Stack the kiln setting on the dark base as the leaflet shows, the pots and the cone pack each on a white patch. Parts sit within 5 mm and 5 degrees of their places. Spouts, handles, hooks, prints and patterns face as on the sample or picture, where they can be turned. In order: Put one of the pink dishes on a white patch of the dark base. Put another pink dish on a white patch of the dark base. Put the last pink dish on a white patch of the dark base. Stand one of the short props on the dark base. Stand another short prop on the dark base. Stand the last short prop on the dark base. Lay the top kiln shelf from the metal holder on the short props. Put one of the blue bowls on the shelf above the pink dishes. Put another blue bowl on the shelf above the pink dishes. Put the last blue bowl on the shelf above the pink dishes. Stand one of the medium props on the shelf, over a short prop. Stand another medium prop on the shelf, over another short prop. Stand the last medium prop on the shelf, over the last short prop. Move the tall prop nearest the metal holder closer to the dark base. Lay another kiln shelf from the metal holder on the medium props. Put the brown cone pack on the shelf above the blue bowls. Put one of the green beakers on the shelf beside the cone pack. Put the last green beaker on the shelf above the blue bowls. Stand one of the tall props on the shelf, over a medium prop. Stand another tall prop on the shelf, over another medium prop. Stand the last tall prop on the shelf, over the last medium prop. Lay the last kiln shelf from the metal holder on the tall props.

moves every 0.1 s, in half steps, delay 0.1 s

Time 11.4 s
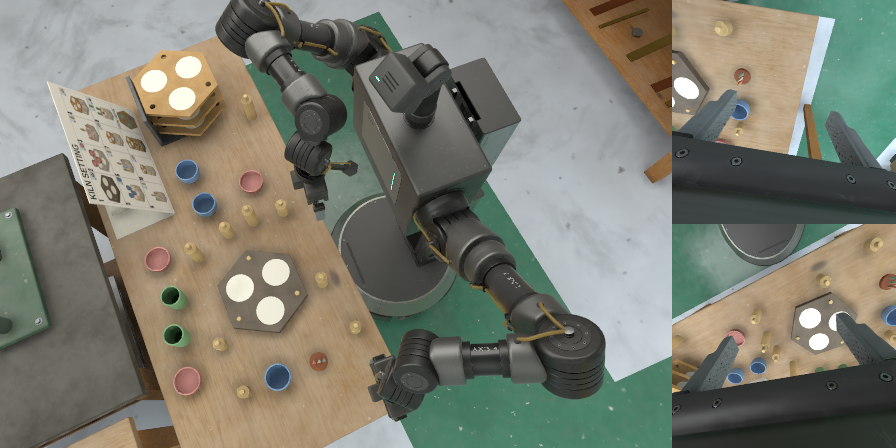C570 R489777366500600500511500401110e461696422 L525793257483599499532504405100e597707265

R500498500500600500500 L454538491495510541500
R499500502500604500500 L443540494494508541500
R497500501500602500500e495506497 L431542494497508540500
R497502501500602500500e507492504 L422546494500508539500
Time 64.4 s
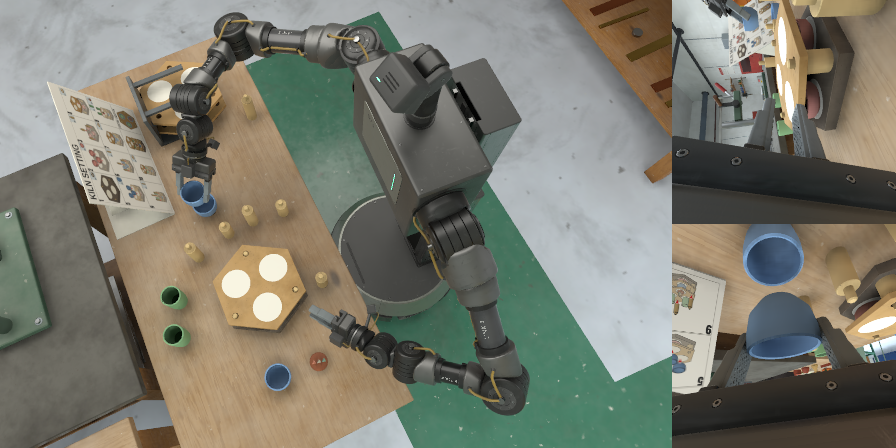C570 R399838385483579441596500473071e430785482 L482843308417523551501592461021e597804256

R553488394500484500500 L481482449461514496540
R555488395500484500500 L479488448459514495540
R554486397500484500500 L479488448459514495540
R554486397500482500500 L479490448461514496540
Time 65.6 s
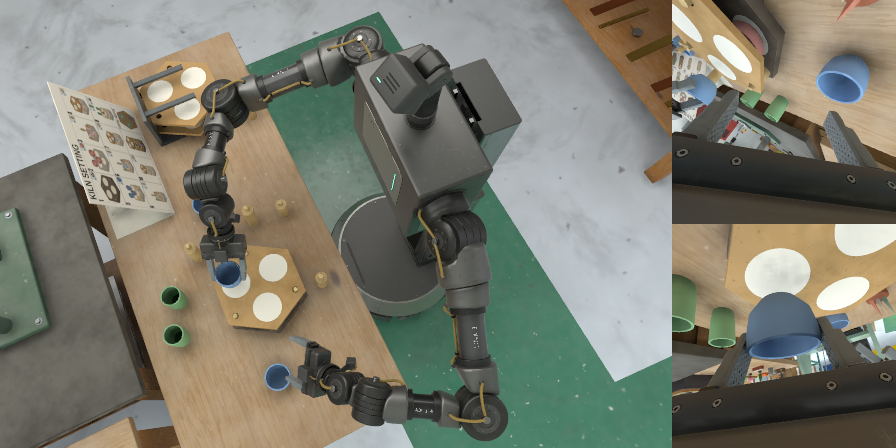C570 R429836328501579439600500502071e430784431 L469838275434568533487533406096e575792246

L473526456461514496500
L475542464461512496500
L478552475465510496500
L482554487477508496500
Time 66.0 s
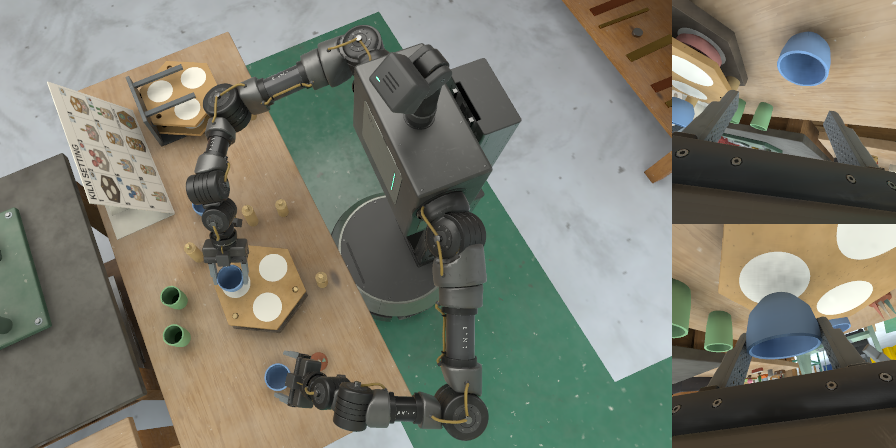C570 R429838327501579439600500501071e430785431 L463845267439577519478507403096e566796247

L486544496489504498500
L493526500
hold
hold
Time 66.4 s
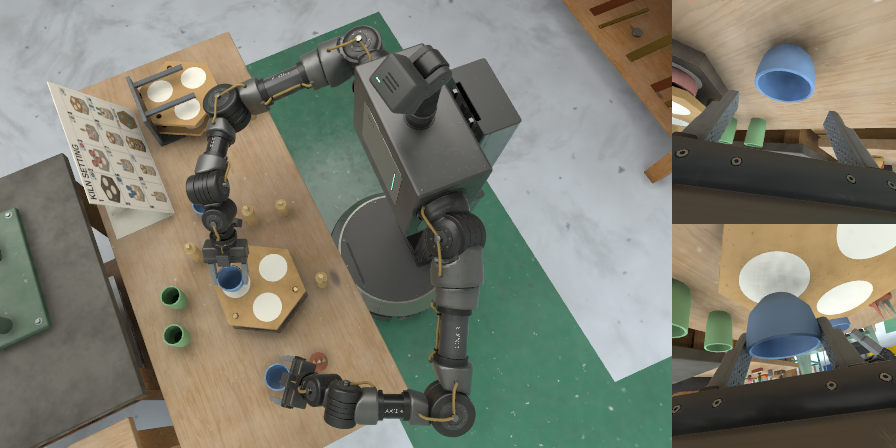C570 R429838327501579439600500501071e430785431 L461852266440579515476500403096e563799248

hold
hold
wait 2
R497500501 L499498502
hold
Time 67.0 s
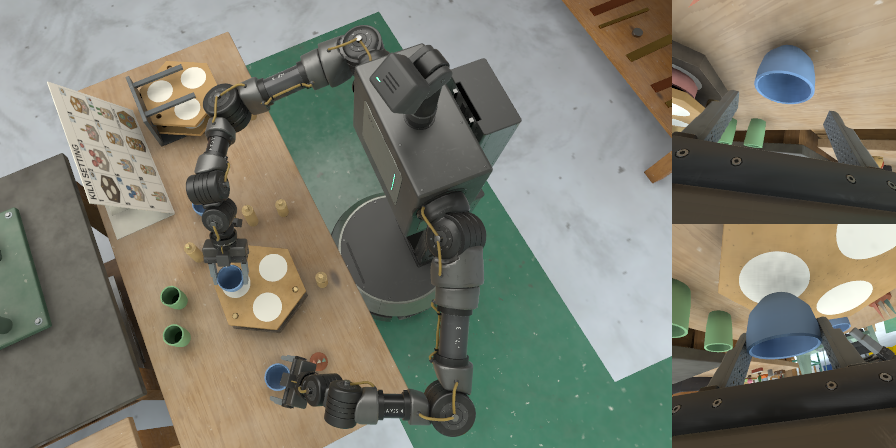C570 R429838327501579439600500501071e430785431 L461852266440579515476500403096e563799248

hold
L499500502
hold
hold
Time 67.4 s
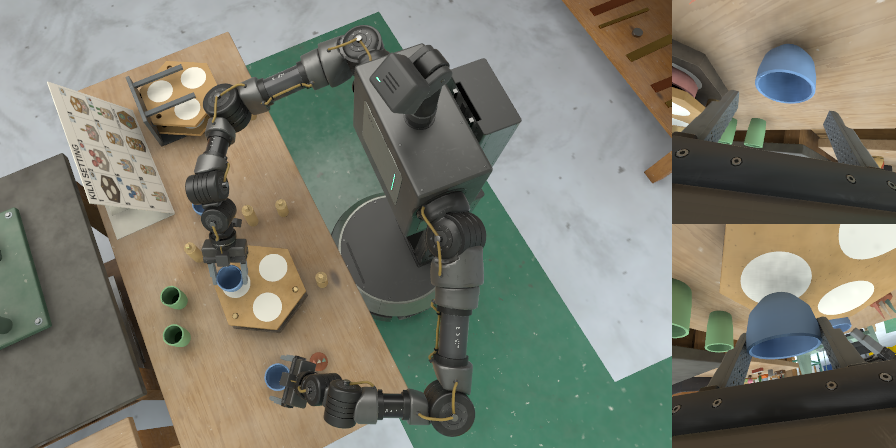C570 R428838327501579439600500501071e430785431 L461852266440579515476500403096e563799248

R502508501 L497512501
R502520501499498502500 L494528503
R502530501 L488548505
R500530500 L485554505
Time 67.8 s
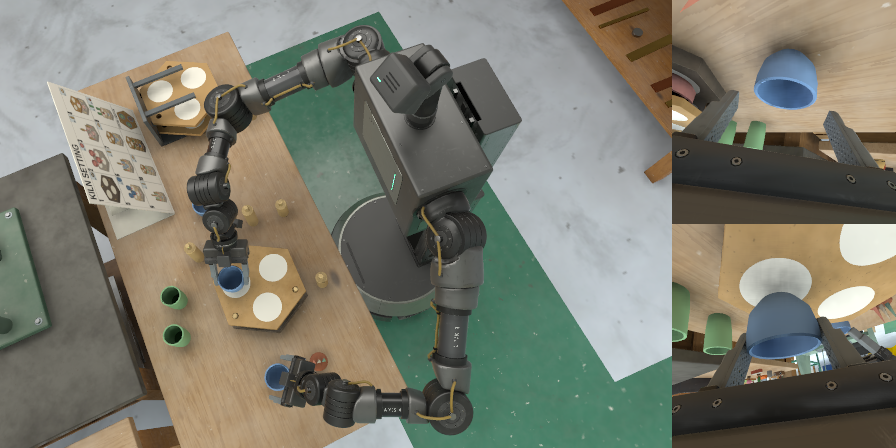C570 R429842327501579438600501502071e431787431 L460857266440579515476500403096e562802249

R502524501 L487546506
R500516500500500500514 L492532505498498499460
R500506500 L496514502497498501460
L499506502499500502460
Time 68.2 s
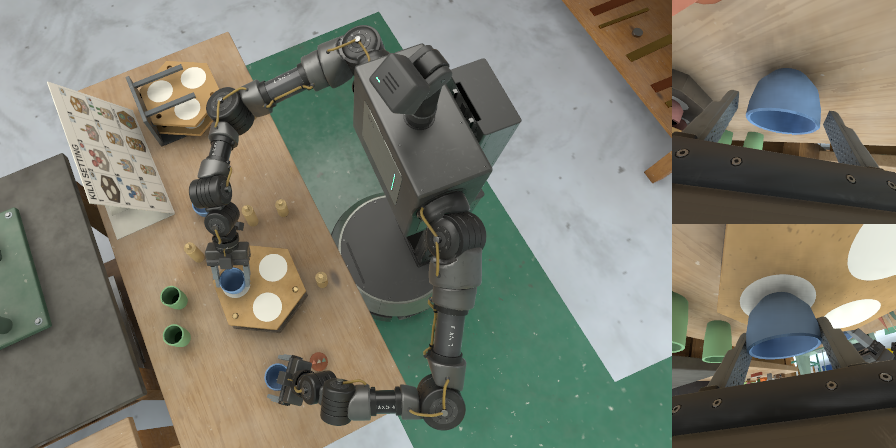C570 R429846327501579438600501502075e432790431 L457865267440579514477500403095e560806252

R502500501
L500500500500500500460
L500500500500500500490
L500500500500500500490
L500500500500500500490
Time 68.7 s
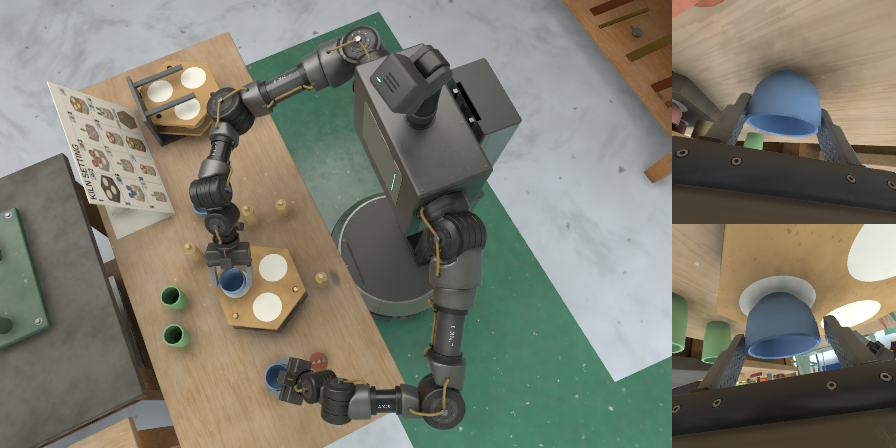C570 R429846327501579438600501502085e432790431 L457865267440579514476500403071e561806252

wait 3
R500484500 L500484500
R497466505 L501464503
R490444524 L499432509500504500500
R481438549498504499500 L497410524500508500500
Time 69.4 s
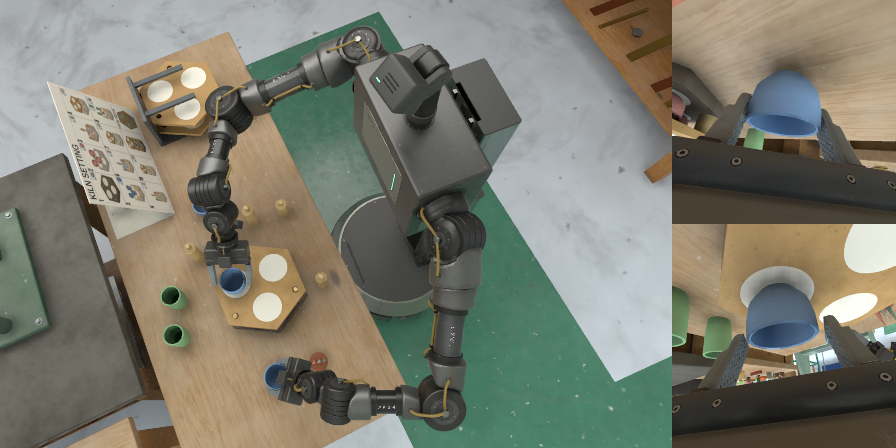C570 R428840329501579438600501502085e430786433 L458858268440579515476500403071e560803250

R469456577498508499500 L492400549500514500500
R457484597501510498511e483492592 L487410574501516498500
R453508607501512498500e488500600 L481430596501518498500
R453516607501512498500 L479450611501518498500e430488508
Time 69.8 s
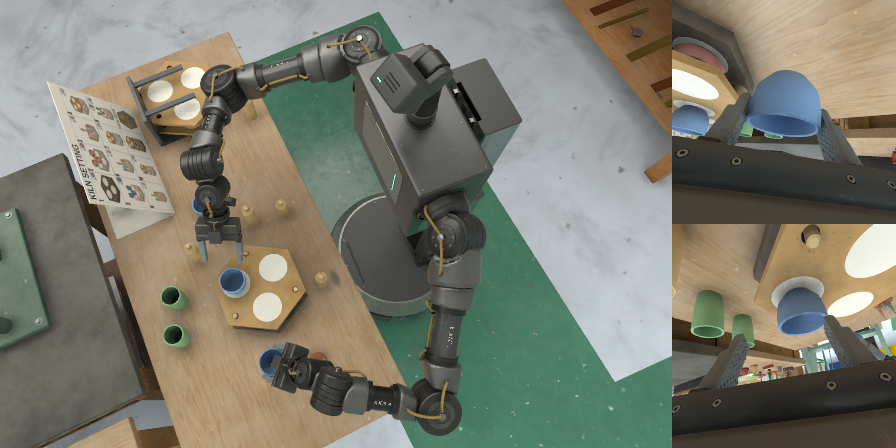C570 R420834347497579438600500496086e427784450 L455841281442579521466500406071e552798249

R455524608501512498500 L480464621500520500500e427482510
R454522605500512500500 L481470619500518500500e424472511
R454524605500512500500 L483482615500516500500e425480516
R454522605500512500500 L483494604501512498500e432488518
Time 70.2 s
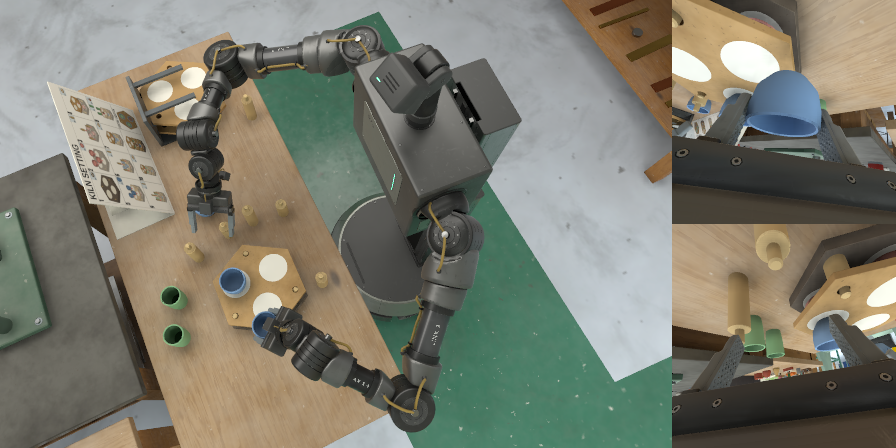C570 R411839368492579439599500487096e428786471 L451835304445579527455500411071e537794251

R453522607500512500500 L489514570e458494512
R455526604500512500500 L496524535e484504507
R459534594500510500500 L499520509e502508501
R464542576500508500500 L502510501
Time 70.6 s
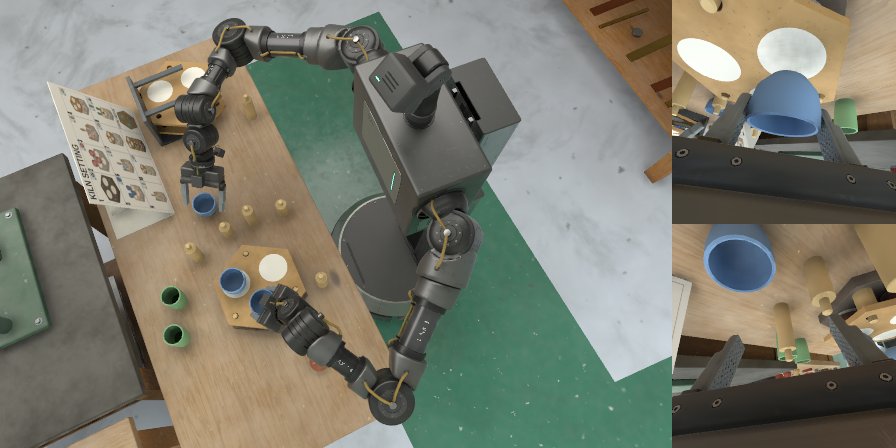C570 R402845389487579440598500479096e433787488 L450838314447579529452500412071e531794254

R475544546501506498500
R484540519
R496526500
hold
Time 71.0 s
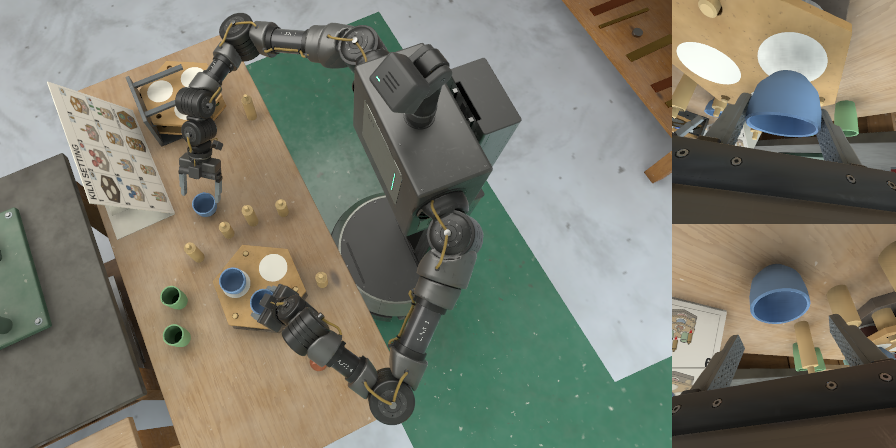C570 R398852395486579440597499476096e435791491 L450838314447579529453500412071e531794254

hold
hold
hold
R498512499499500502500 L499510502501502503500
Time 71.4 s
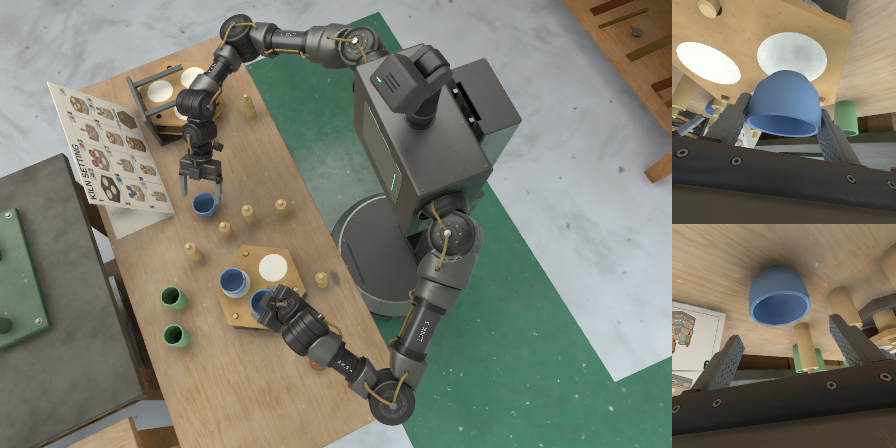C570 R398852395486579440597499476096e435791491 L450838314447579529452500412071e531794254

R499528495 L499520502
R499546490 L499530502
R496552486 L499530502
R497546489 L499526502
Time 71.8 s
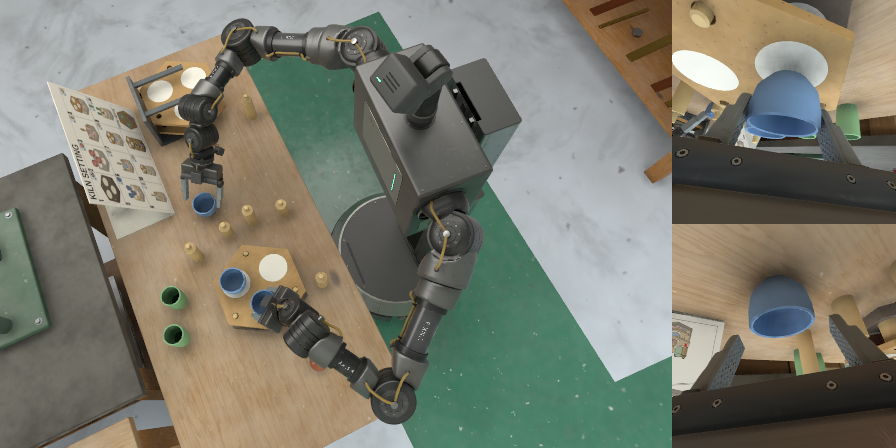C570 R398860393486579440597500477096e436795489 L449843315446579530452500412071e533798254

R498530492499500502460 L499516502500500500515
R500514496499500502460 L502506501
R501506498502500501460
R500500500502500501460
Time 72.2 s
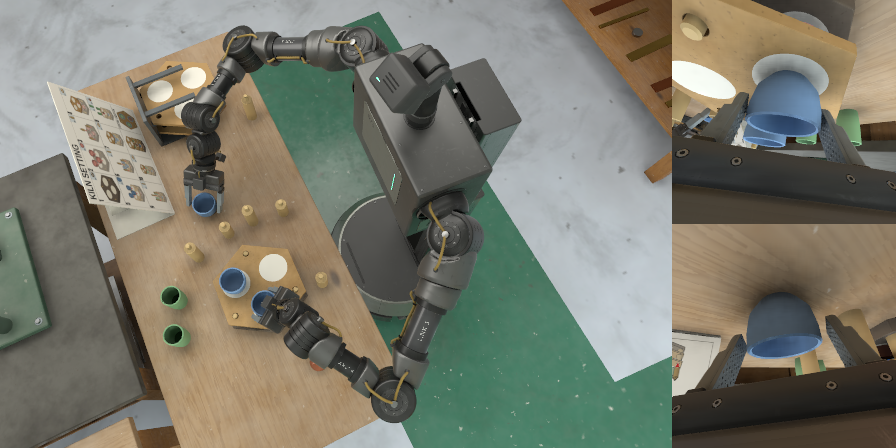C570 R398865392485579440597500477074e436798487 L449846315446579530452500412086e533799255

R500500500500500500460
R500500500500500500490
R500500500500500500490 L500500500
R500500500500500500490
hold
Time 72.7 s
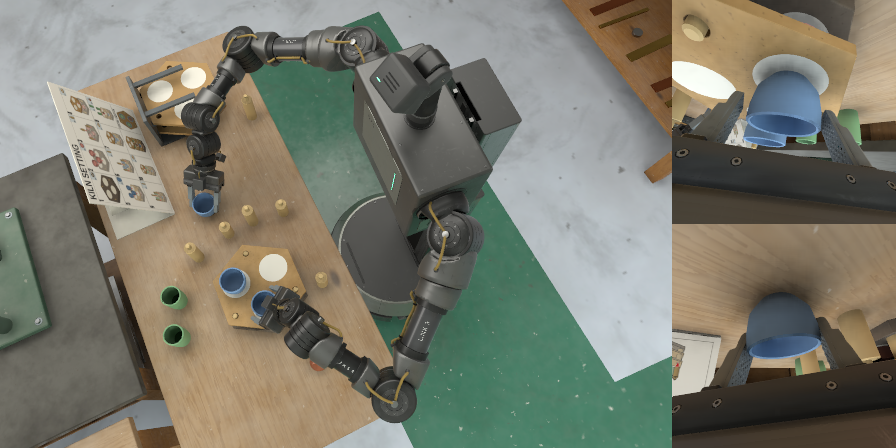C570 R397865392485579440597500477068e436798487 L449846315446579530452500412086e533799255

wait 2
L500484500
L499464502
L499434506499498502500
L496418514502496504500
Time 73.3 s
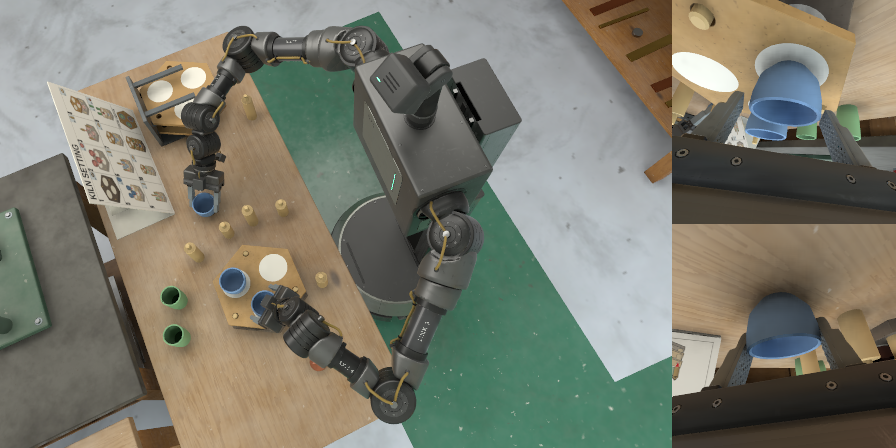C570 R397865392485579440597500477068e436798487 L449839315446579529452500412086e531795254

L490422524513494510500
L487438534523492516500
L485448538532492521500
L483452536535492523500
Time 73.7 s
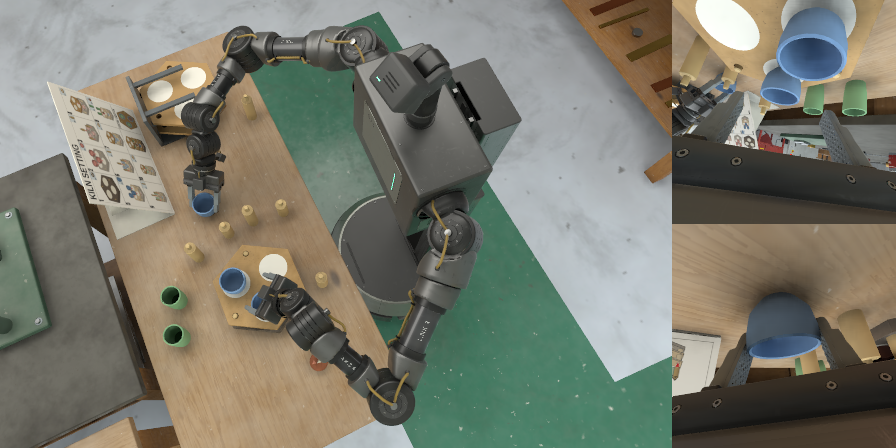C570 R397865392485579440597500477068e436798487 L447825321437568537456507410086e532794253

L479460543535496523500
L476470556532498524472
L470480575530504524500
L463488590527508525500
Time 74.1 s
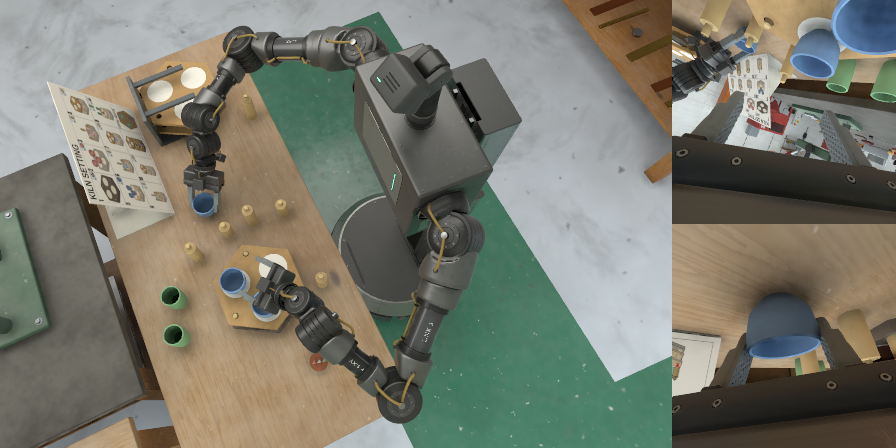C570 R398865392485579440597500477068e436798487 L442818332427548549455521413074e536805257

L461500605518512525500e472578560
L463512610507514523500e459568566
L471522615494516518500e447556571
R500498500 L484530614487514511500e443544573
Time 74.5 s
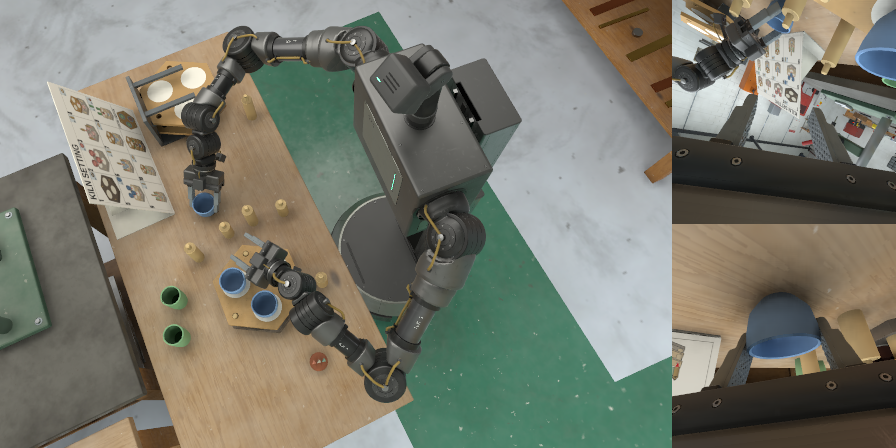C570 R397865392485579440597500477068e436798487 L435820354426533559444519419058e527819270

R500486500 L499536613479508504500e443536573
R500466500 L510544608475500499500e444532576
R500438500500496500500 L527546597475488495500
R503416499500490500500 L539546579478476490500
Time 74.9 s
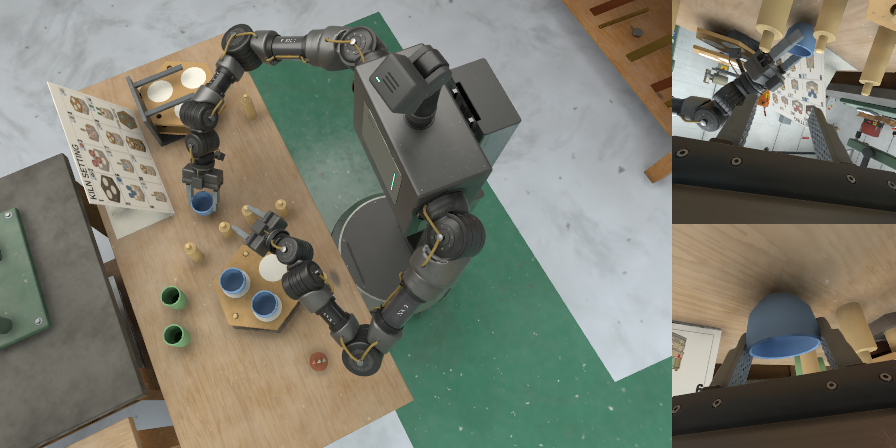C570 R397859392486579440597500477068e435795488 L436829375426542553444506418058e517826285

R508398495500482500500 L546542560482468487500
R517394487500476500500e480436495 L547538542485464486500
R533400471500472500500 L547534527489462487500
R552416454500472500500 L545530517492462486500e502538583
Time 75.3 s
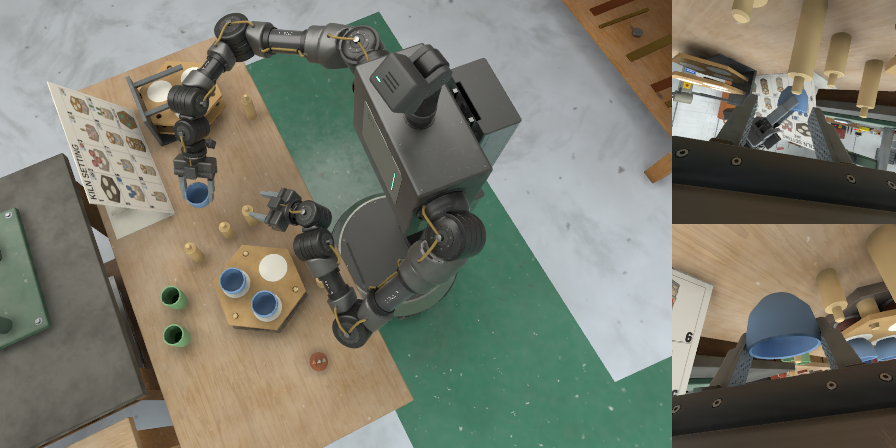C570 R401838390495579438600501492068e431783487 L446836385421553530465502406058e513833302

R569444438500472500500 L545530510495462485500e508538581
R579470428501470498500 L546528509495462485500e510534578
R583488421501470498500 L548526510495460488500e500520567
R583498421500472500500 L547524511497464489500e501518566
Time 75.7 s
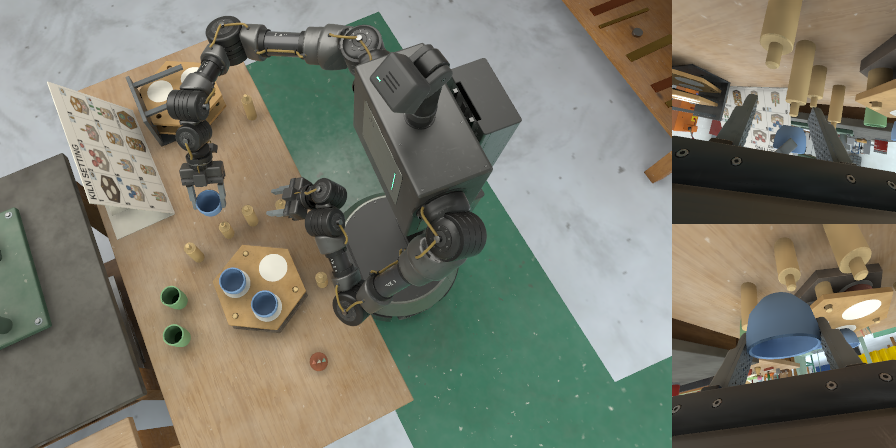C570 R416830376508579439599500513068e428780476 L455842388421561507491500400058e514839317

R585502422498472499500 L537518520500476493500e498510550
R588502422498472499500 L527514525
R585502422500472500500 L515508518498498499500
R586502421500472500500
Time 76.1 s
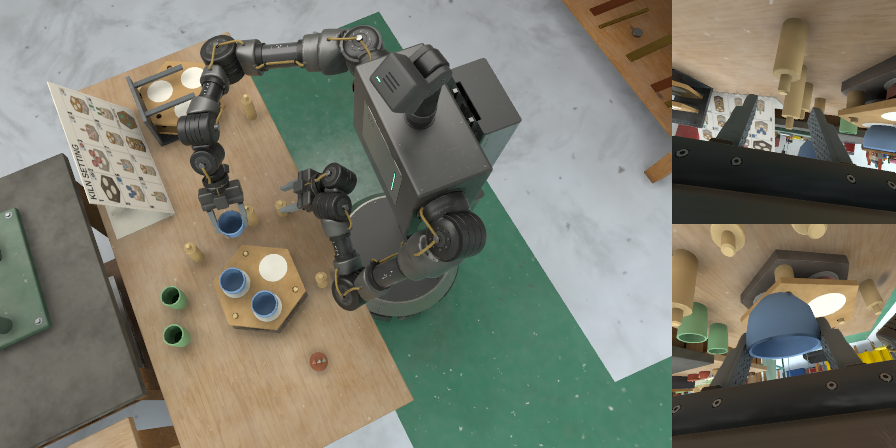C570 R433831360519579441595500532068e426781461 L461845392423564499502500400058e513840324

R585502422500472500500
R583506426500472500500
R576512431500478500500
R566522439500486500500
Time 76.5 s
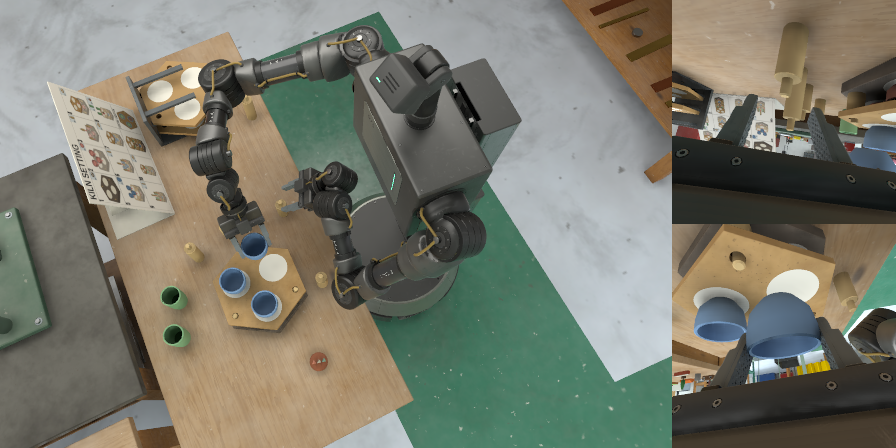C570 R450833345530579446587500549068e427782443 L461845392423564498502500400058e513840325

R544530461e511514458
R522530483500498500500
R505520496
hold
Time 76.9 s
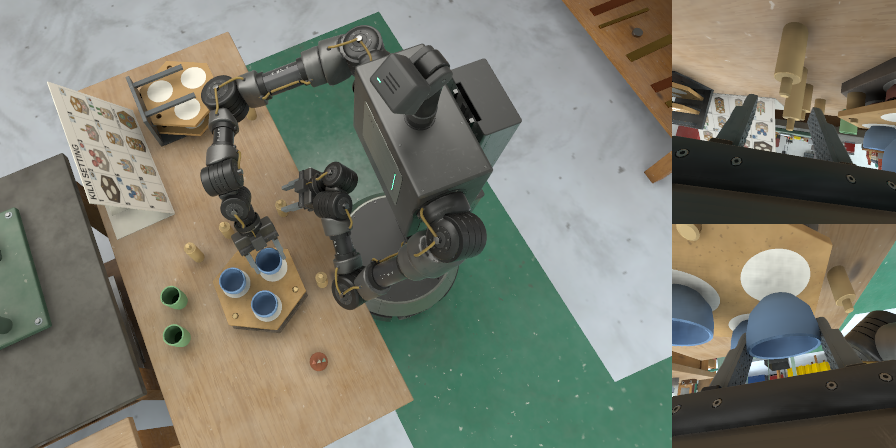C570 R456838339532579447586500551068e429785437 L461845392423564499502500400058e513840325

hold
hold
hold
hold
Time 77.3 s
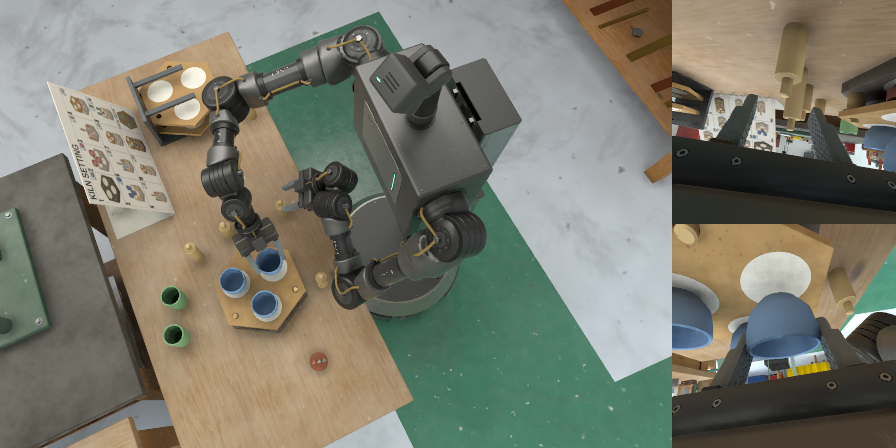C570 R456838339532579447586500551068e429785437 L461845392423564499502500400058e513840325

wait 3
R502508501 L497512501
R503520499500498500500 L491524499
R503530499 L485542498
R503532499 L479554499
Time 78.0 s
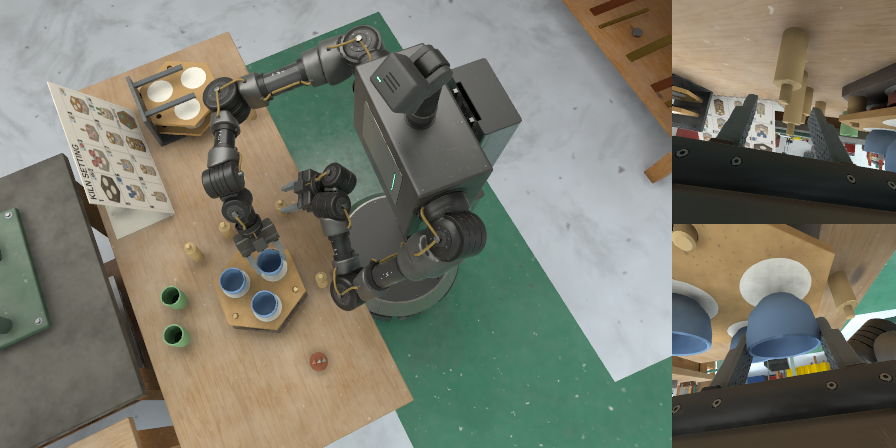C570 R456842339532579448585500552068e430787437 L460850392423564498502500400058e511838322

R503526499 L477558500
R502518501498500499517 L479554499503498499500
R500508500 L486540501
L491526499501500498460
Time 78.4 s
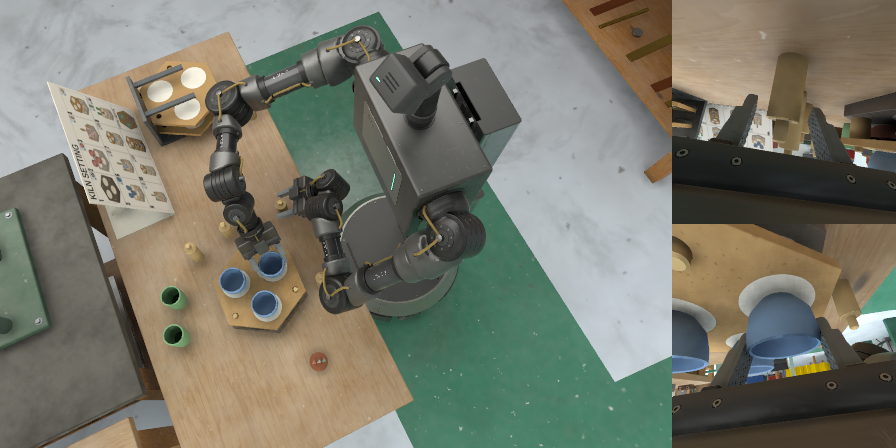C570 R456846339532578447585500552068e430790437 L455860392423564498503500400058e504832319

L496512500500502500460
L498506499500500500460
L500502500500500500460
L500502500498500499467
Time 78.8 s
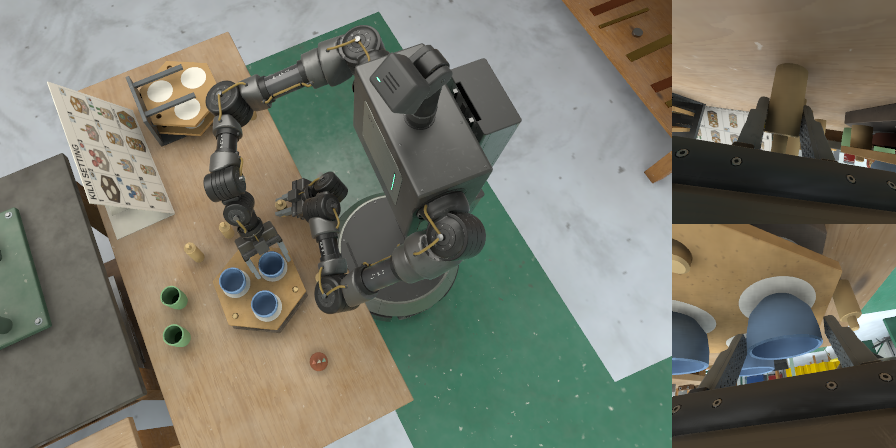C570 R456846339532578447585500552085e430790437 L455862392423564498503500400033e502830318

hold
hold
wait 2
R500482500
R498462503
